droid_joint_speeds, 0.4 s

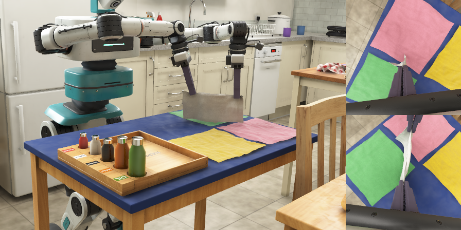R joints 103 -13 -92 80 -92 77 56, 408 201 129, 25 19 -95, 62 -78 0, 2. L joints 96 46 -87 79 90 -97 -108, 548 310 127, 4 3 -100, 62 -78 0, 2. Torso joints 244. Base. Camera 1566 -1006 480, -70 67 -26, 68 73 3

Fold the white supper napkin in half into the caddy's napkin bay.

[0.00, 0.01, 0.00, 0.00, 0.00, 0.00, -0.01, 0.99, 0.00, -0.01, 0.00, -0.01, 0.00, 0.00, 0.00, 1.00, 0.000, 0.014, 0.000, -0.114]
